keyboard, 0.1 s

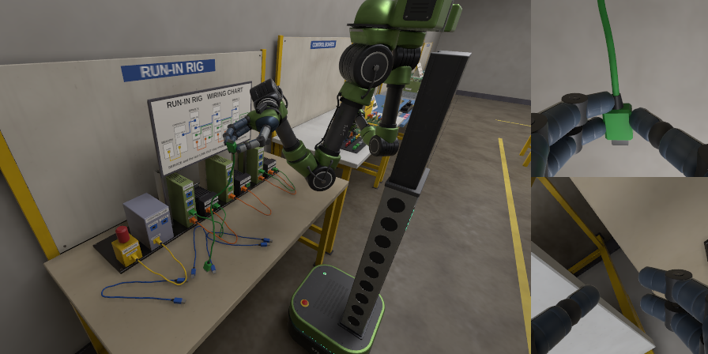R 487 599 1531, -38 91 18, -85 -26 -46, 30, tips 0 -24 146, 12 23 146, -12 23 147. L -60 252 579, -56 35 -75, 80 0 -60, 13, tips 0 16 144, 12 -13 145, -12 -17 147. Base. Camera 843, 2 50 87, 100 -5 0

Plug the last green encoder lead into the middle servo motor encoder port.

L> x13
